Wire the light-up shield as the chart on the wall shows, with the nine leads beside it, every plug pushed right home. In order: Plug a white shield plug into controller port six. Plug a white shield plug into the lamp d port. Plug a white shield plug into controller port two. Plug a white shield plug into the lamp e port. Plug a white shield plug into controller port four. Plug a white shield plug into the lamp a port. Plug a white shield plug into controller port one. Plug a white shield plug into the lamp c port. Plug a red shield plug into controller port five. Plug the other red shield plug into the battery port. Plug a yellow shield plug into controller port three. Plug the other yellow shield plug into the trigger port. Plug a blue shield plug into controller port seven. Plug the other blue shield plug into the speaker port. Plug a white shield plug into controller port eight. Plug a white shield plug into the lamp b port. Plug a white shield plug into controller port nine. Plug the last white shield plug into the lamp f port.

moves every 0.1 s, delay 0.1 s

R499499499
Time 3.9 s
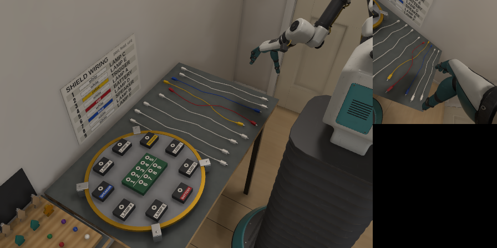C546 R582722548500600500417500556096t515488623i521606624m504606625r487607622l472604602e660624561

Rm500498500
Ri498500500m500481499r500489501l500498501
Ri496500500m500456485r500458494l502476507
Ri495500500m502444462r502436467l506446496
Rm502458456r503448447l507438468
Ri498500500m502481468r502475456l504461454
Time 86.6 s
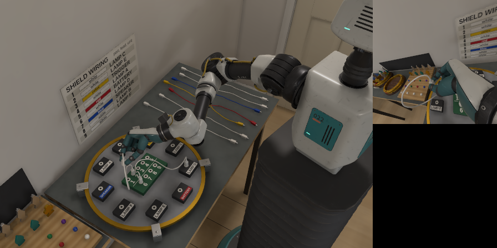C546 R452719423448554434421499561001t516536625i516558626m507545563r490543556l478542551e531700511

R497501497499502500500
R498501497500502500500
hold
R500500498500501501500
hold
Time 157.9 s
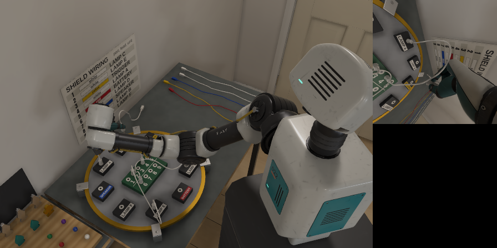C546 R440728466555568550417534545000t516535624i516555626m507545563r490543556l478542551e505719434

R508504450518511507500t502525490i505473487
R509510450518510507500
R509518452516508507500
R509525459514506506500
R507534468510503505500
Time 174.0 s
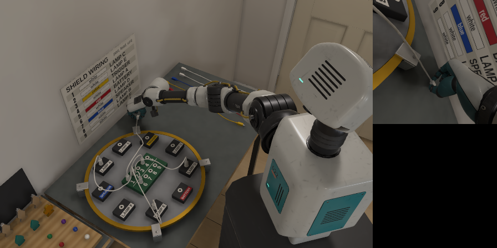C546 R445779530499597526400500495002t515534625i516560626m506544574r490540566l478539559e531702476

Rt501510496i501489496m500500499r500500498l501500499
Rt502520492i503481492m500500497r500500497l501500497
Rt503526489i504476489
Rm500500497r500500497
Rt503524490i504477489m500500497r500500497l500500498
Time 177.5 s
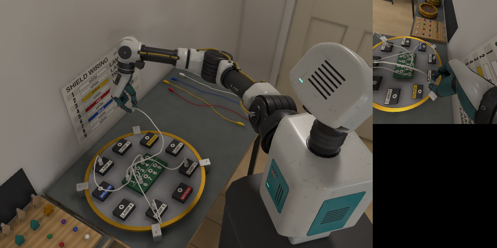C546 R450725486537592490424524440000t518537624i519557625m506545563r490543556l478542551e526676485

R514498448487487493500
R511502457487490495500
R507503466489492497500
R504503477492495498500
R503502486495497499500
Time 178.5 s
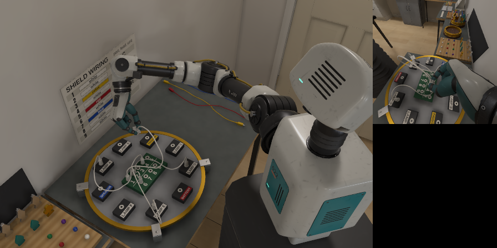C546 R456725460550584479442514420000t518537624i519557625m506545563r490543556l478542551e523685482

hold
R501499499
R501500500
hold
Ri501476488
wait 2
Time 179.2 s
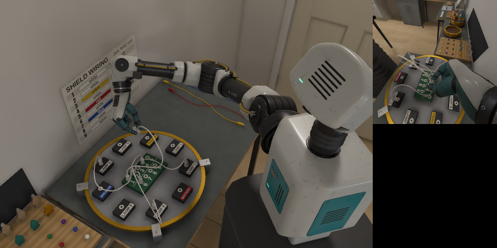C546 R456725461550584479442514420000t518537624i519557625m506545563r490543556l478542551e523685482

B499499499
B496496494
B490490485
B484483475
B478478468
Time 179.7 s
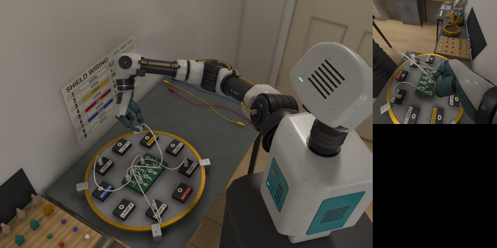C546 R459725466549584478440515422000t518537624i519557625m506545563r490543556l478542551e526685485

B475475463
B474475462
B477477465
B481481471
B488487480
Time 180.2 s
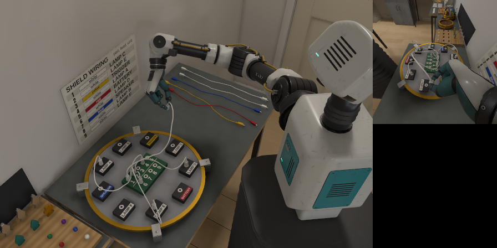C546 R483725494546584472430514430000t518537624i519557625m506545563r490543556l478542551e550685503

B494493490
hold
hold
hold
hold
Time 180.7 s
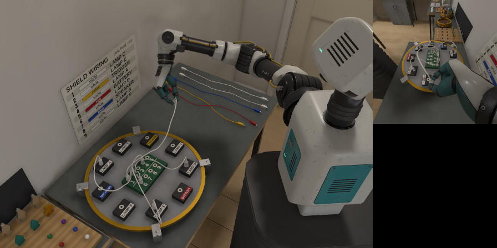C546 R487725498545584471429514431000t519537624i519557625m506545563r490543556l478542551e558685508

hold
hold
hold
hold
R500499496499500499500
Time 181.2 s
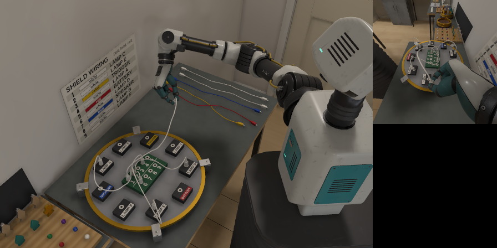C546 R488725499545584471429514431000t519537624i519557625m506545563r490543556l478542551e558685508

R500500493497501499500
R499502487494502498500
R497505481491503497500t503523490i502476488
R496509475488504496500
R495514471486505495500
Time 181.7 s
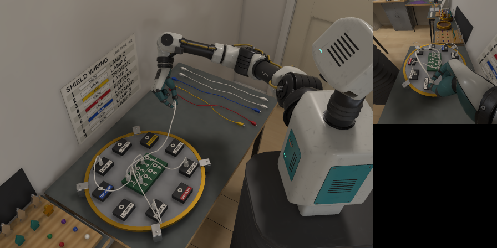C546 R487727494547580463427511432000t519536624i517557625m506545563r490543556l478542551e557687507

R496521472486505494500t502523490i504477489
R496528475488505495500
R498537480491504496500
R499544486494504498500t500523490
R501546490496503499500
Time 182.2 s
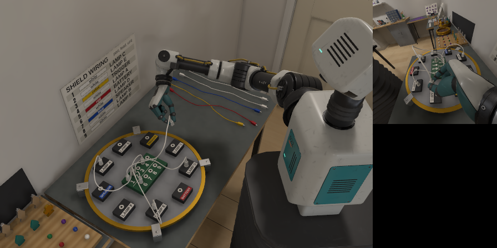C546 R485739482549567445423504436000t520536624i516557625m506545563r490543556l478542551e554698500

R502542494
R502533496
R502524497t499523490
R501514498
R501507499
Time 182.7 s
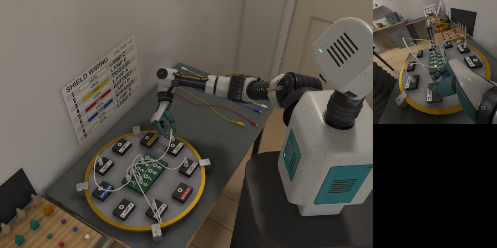C546 R485756480548565442422502438000t519536624i516557625m506545563r490543556l478542551e551707493

hold
hold
R501498499500500499500
hold
hold
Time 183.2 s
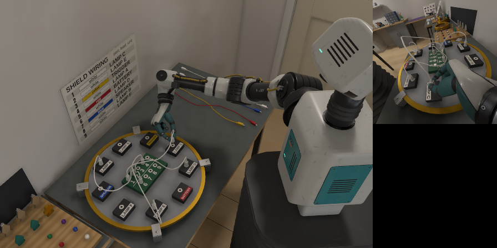C546 R485758480549565442422503438000t518536624i516557625m506545563r490543556l478542551e550708492

hold
Rt500523491
hold
hold
hold
hold
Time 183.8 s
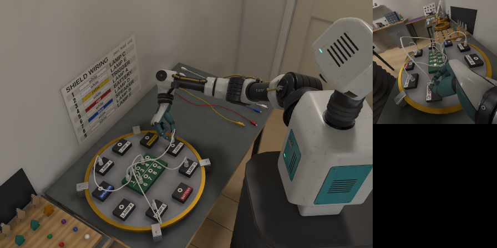C546 R485758480549565442422503438000t516536624i516557625m506545563r490543556l478542551e549708492

hold
hold
hold
hold
hold
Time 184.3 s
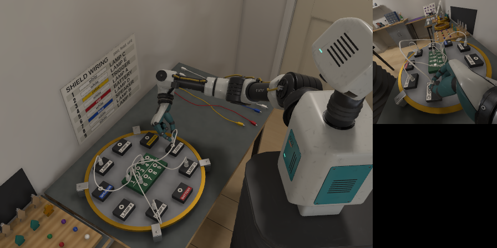C546 R485758480549565442422503438000t515536624i516557625m506545563r490543556l478542551e549708492

R501500499
R501501500499500500500
R501504500498500499500
R501506501498500499500
R500507500498500499500
R501506499
